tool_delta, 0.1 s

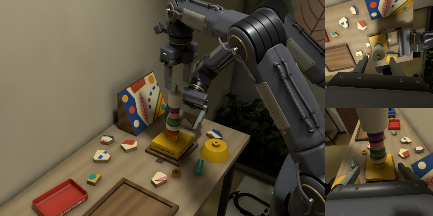R 88 672 975, -44 56 -71, -85 0 52, 110. L 66 498 938, 0 100 1, 77 0 64, 62. Base. Camera 1566, 2 54 84, 100 -4 0

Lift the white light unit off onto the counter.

R500500500 L501498535500500500500 B500500500
